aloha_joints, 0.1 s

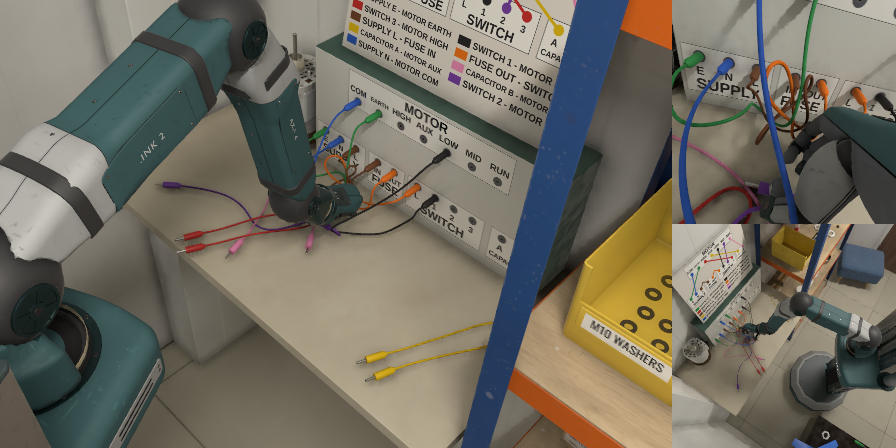R joints 16 68 97 -30 40, 653 -131 821, 33 31 -89, 68 -73 0, 10, tips 17 29 106, 18 65 108, 6 43 74. Torso joints 759. Base. Camera -258 -393 1717, 69 19 -70, 27 -96 1
[0.273, 1.192, 1.699, -0.529, 0.706, 0.11, 0.017, 0.029, 0.106, 0.018, 0.065, 0.108, 0.006, 0.043, 0.074, 0.759, 0.000, 0.000, 0.000]

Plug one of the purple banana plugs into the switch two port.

[0.273, 1.211, 1.692, -0.548, 0.717, 0.11, 0.017, 0.029, 0.106, 0.017, 0.064, 0.108, 0.006, 0.043, 0.074, 0.759, 0.000, 0.000, 0.000]
